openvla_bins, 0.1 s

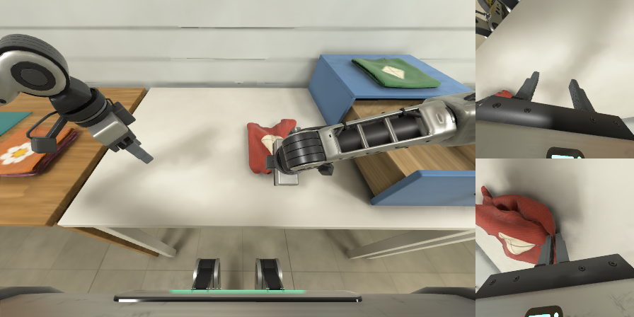R 116 31 484, 1 21 98, -1 98 -21, 6. L -241 -21 392, 15 49 86, -70 -56 45, 60. Base. Head 0 52. Camera 1205, 0 -62 -78

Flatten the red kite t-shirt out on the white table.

128 129 127 128 128 128 21 128 128 128 128 128 128 139 128 128 128 128 128
